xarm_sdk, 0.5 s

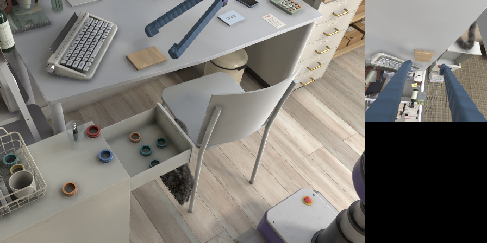R 863 335 76, -5 88 -47, -100 -5 2, 126. Camera -61 994 918, 50 -44 -75, -56 -82 11
arm.set_servo_cartesian([863.0, 335.1, 76.1, 178.1, 62.0, -88.6])
arm.set_gripper_position(562)

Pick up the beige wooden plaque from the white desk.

arm.set_servo_cartesian([877.2, 326.2, 60.3, 179.2, 63.9, -91.1])
